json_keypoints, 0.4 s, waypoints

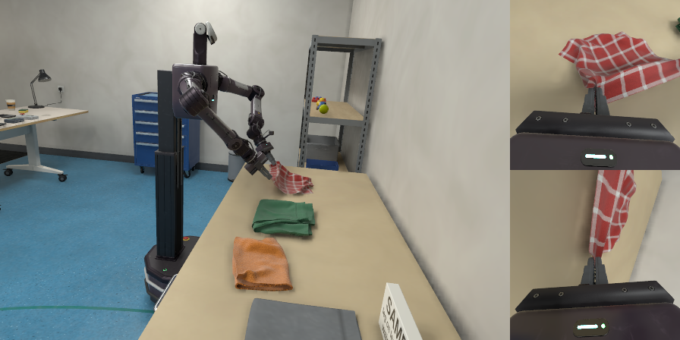R 473 -218 888, 67 23 -70, 63 31 71, 2. L 477 40 885, 63 -27 -73, -37 -93 2, 2. Base. Camera 584 -1842 1417, -11 95 -29, 99 13 6
{"right": {"points": [391.9, -245.8, 972.2, 465.8, -221.4, 880.2, 479.6, -214.6, 895.6]}, "left": {"points": [401.9, 72.8, 973.0, 472.9, 30.0, 885.5, 481.2, 50.8, 885.0]}, "base": [0.0, 0.0, 0.000]}

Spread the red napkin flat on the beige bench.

{"right": {"points": [358.4, -248.3, 947.2, 431.4, -223.2, 854.8, 444.4, -217.2, 868.9]}, "left": {"points": [366.9, 64.6, 949.0, 439.0, 29.2, 859.3, 445.4, 48.1, 859.1]}}
